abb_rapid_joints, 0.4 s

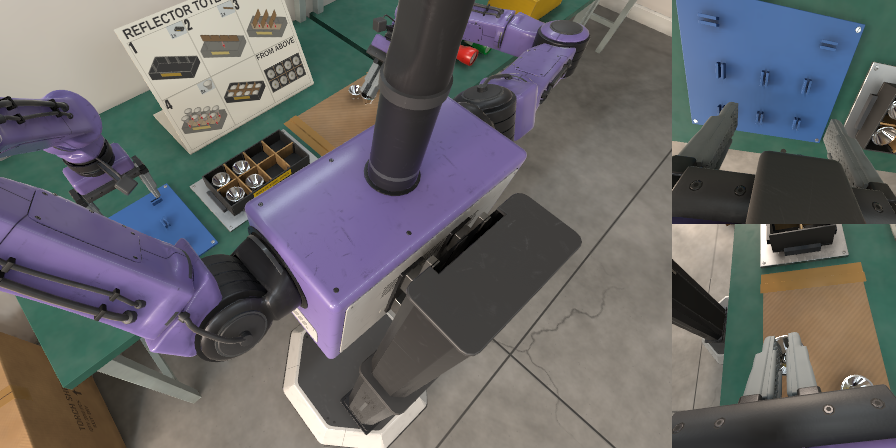R joints 66 88 106 102 -18 -96 118, 416 -339 93, -10 70 -71, 99 14 0, 12. L joints 161 27 7 119 -22 -58 43, 436 280 124, 0 0 -100, 5 -100 0, 94. Torso joints 736. Base. Camera -120 245 726, 38 -35 -86, -64 -76 3
T_ROB_R: MoveAbsJ [65.5,88.2,106.4,102.0,-17.9,-96.3,117.8], vmax, fine, tool0;
T_ROB_R: g_MoveTo 12.0;
T_ROB_L: MoveAbsJ [160.9,27.0,6.9,119.1,-22.4,-57.7,42.9], vmax, fine, tool0;
T_ROB_L: g_MoveTo 93.7;
Set_torso [736.4];
Set_base [0.0,0.0,0.0];

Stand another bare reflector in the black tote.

T_ROB_R: MoveAbsJ [66.7,81.4,106.3,115.4,-29.5,-81.4,128.6], vmax, fine, tool0;
T_ROB_R: g_MoveTo 14.0;
T_ROB_L: MoveAbsJ [161.0,27.0,6.9,119.1,-22.3,-57.8,42.9], vmax, fine, tool0;
T_ROB_L: g_MoveTo 94.0;
Set_torso [735.5];
